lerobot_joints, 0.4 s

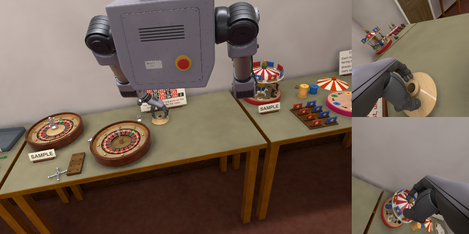R joints 22 8 122 0 -98 0, 532 -329 439, 15 -14 -98, 99 -3 16, 10, tips 15 29 124, 22 64 126, 5 44 74, -11 40 66, -27 38 59. L joints 27 3 45 42 -74 -99, 489 194 34, 0 -1 -100, -9 100 -1, 54, tips 15 -12 125, 24 -81 126, 5 -81 125, -11 -40 66, -27 -38 59. Torso joints 658. Base. Camera -729 -121 879, 81 14 -57, 10 -99 -10
{"right_j1.pos": 22.0, "right_j2.pos": 8.3, "right_j3.pos": 122.0, "right_j4.pos": 0.3, "right_j5.pos": -98.1, "right_j6.pos": 0.2, "right_grip.pos": 10, "right_thumb_x.pos": 15.2, "right_thumb_y.pos": 29.0, "right_thumb_z.pos": 124.4, "right_index_x.pos": 21.9, "right_index_y.pos": 64.0, "right_index_z.pos": 126.1, "right_middle_x.pos": 5.0, "right_middle_y.pos": 43.7, "right_middle_z.pos": 73.9, "right_ring_x.pos": -11.3, "right_ring_y.pos": 40.1, "right_ring_z.pos": 65.7, "right_little_x.pos": -27.1, "right_little_y.pos": 37.8, "right_little_z.pos": 59.4, "left_j1.pos": 27.1, "left_j2.pos": 3.0, "left_j3.pos": 45.0, "left_j4.pos": 42.3, "left_j5.pos": -74.2, "left_j6.pos": -98.9, "left_grip.pos": 56, "left_thumb_x.pos": 14.6, "left_thumb_y.pos": -12.2, "left_thumb_z.pos": 124.6, "left_index_x.pos": 23.6, "left_index_y.pos": -81.2, "left_index_z.pos": 125.5, "left_middle_x.pos": 5.0, "left_middle_y.pos": -81.1, "left_middle_z.pos": 125.4, "left_ring_x.pos": -11.3, "left_ring_y.pos": -40.5, "left_ring_z.pos": 65.7, "left_little_x.pos": -27.0, "left_little_y.pos": -37.5, "left_little_z.pos": 59.4, "t1.pos": 658.3, "forward.pos": 0.0, "left.pos": 0.0, "turn_left.pos": 0.0}

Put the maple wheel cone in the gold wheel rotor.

{"right_j1.pos": 22.0, "right_j2.pos": 8.3, "right_j3.pos": 122.0, "right_j4.pos": 0.3, "right_j5.pos": -98.1, "right_j6.pos": 0.2, "right_grip.pos": 10, "right_thumb_x.pos": 15.2, "right_thumb_y.pos": 29.0, "right_thumb_z.pos": 124.4, "right_index_x.pos": 21.9, "right_index_y.pos": 64.0, "right_index_z.pos": 126.1, "right_middle_x.pos": 5.0, "right_middle_y.pos": 43.7, "right_middle_z.pos": 73.9, "right_ring_x.pos": -11.3, "right_ring_y.pos": 40.1, "right_ring_z.pos": 65.7, "right_little_x.pos": -27.1, "right_little_y.pos": 37.8, "right_little_z.pos": 59.4, "left_j1.pos": 27.1, "left_j2.pos": 3.0, "left_j3.pos": 45.1, "left_j4.pos": 42.3, "left_j5.pos": -74.2, "left_j6.pos": -98.9, "left_grip.pos": 43, "left_thumb_x.pos": 14.6, "left_thumb_y.pos": -19.2, "left_thumb_z.pos": 124.6, "left_index_x.pos": 23.5, "left_index_y.pos": -75.2, "left_index_z.pos": 125.5, "left_middle_x.pos": 5.0, "left_middle_y.pos": -75.0, "left_middle_z.pos": 125.4, "left_ring_x.pos": -11.6, "left_ring_y.pos": -40.8, "left_ring_z.pos": 65.5, "left_little_x.pos": -27.3, "left_little_y.pos": -37.5, "left_little_z.pos": 59.5, "t1.pos": 658.3, "forward.pos": 0.0, "left.pos": -0.1, "turn_left.pos": 0.0}
